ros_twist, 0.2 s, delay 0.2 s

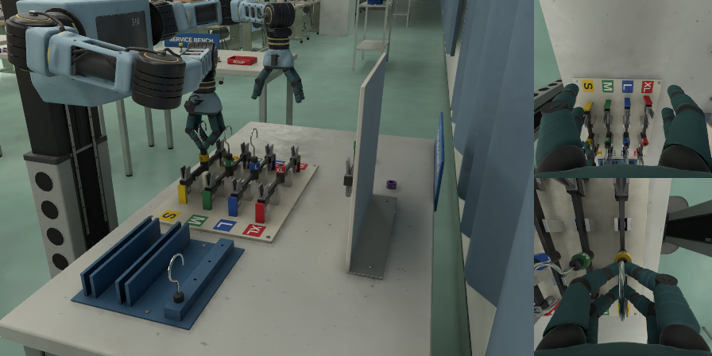R 289 62 115, 1 -3 -100, -100 1 -1, 0, tips 19 -8 130, 19 7 130, -19 4 131, -19 -7 131. L 412 297 195, 0 0 -100, 100 1 0, 112, tips 18 66 131, 19 -66 131, -19 -66 131, -19 66 131. Base. Camera 808 -989 523, -29 87 -40, 95 32 0

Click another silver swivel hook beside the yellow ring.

right_twist: {linear: {x: 0.000, y: 0.000, z: 0.000}, angular: {x: 0.00, y: 0.00, z: 0.00}}
right_gripper: {position: 0.000}
right_thumb: {thumb_x: 0.000, thumb_y: 0.000, thumb_z: 0.000}
right_index: {index_x: 0.000, index_y: 0.000, index_z: 0.000}
right_middle: {middle_x: 0.000, middle_y: 0.000, middle_z: 0.000}
right_ring: {ring_x: 0.000, ring_y: 0.000, ring_z: 0.000}
left_twist: {linear: {x: 0.000, y: 0.000, z: 0.000}, angular: {x: 0.00, y: 0.00, z: 0.00}}
left_gripper: {position: 0.112}
left_thumb: {thumb_x: 0.000, thumb_y: 0.000, thumb_z: 0.000}
left_index: {index_x: 0.000, index_y: 0.000, index_z: 0.000}
left_middle: {middle_x: 0.000, middle_y: 0.000, middle_z: 0.000}
left_ring: {ring_x: 0.000, ring_y: 0.000, ring_z: 0.000}
cmd_vel: {linear: {x: 0.000, y: 0.000}, angular: {z: 0.00}}
